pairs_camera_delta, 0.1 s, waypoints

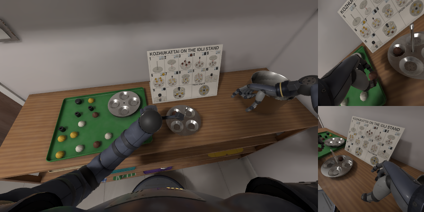R 393 -18 611, -45 67 59, -44 -74 51, 52, tips 15 1 124, 15 92 125, 6 44 74, -10 40 66, -22 39 60. L -26 73 620, 0 57 82, 14 81 -57, 14, tips 15 -27 124, 15 -66 125, 6 -45 64, -10 -42 57, -22 -41 52. Base. Head -3 55. Camera 642, 0 -57 -82

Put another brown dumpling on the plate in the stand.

R: position x=+0 y=+0 z=+0 rotation rx=-0.2 ry=+0.4 rz=+0.8 grip=+1 thumb thumb_x=+0 thumb_y=+0 thumb_z=+0 index index_x=+0 index_y=+0 index_z=+0 middle middle_x=+0 middle_y=+0 middle_z=-1 ring ring_x=+0 ring_y=+0 ring_z=+0 little little_x=+1 little_y=+0 little_z=-1 | L: position x=+28 y=+3 z=+5 rotation rx=+0.0 ry=+1.8 rz=+3.1 grip=-12 thumb thumb_x=+0 thumb_y=-6 thumb_z=-1 index index_x=+1 index_y=+6 index_z=-1 middle middle_x=+0 middle_y=+0 middle_z=+0 ring ring_x=+1 ring_y=+1 ring_z=+1 little little_x=+1 little_y=+1 little_z=+0 | base forward=+0 left=+0 turn_left=+0.0 | head pan=-0.6 tilt=-0.3
